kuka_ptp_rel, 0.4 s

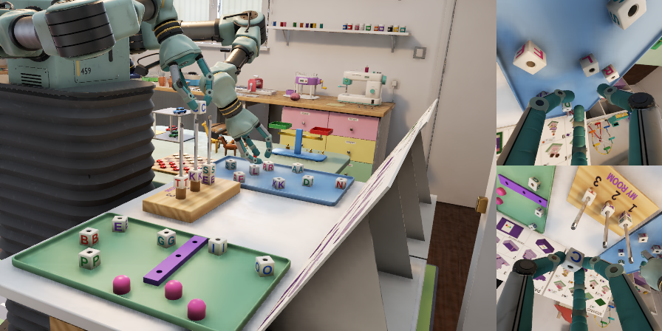R joints 93 25 -75 129 124 -138 61, 461 -86 250, 51 0 -86, 0 100 0, 20, tips 0 -32 148, 10 6 148, -10 6 147. L joints 100 24 -124 118 91 -103 85, 504 189 73, 42 38 -82, -68 73 -1, 33, tips 0 40 147, 14 -9 147, -14 -9 147. Torso joints 346. Base. Camera 960 -946 395, -38 88 -28, 91 41 5

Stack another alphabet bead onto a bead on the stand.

R: PTP_REL {A1 -0.06, A2 -3.10, A3 -2.24, A4 0.96, A5 -0.89, A6 0.37, A7 4.29}
R: GRIP(5.5)
L: PTP_REL {A1 -1.48, A2 1.51, A3 -0.08, A4 -16.61, A5 4.44, A6 1.61, A7 -5.32}
L: GRIP(33.2)
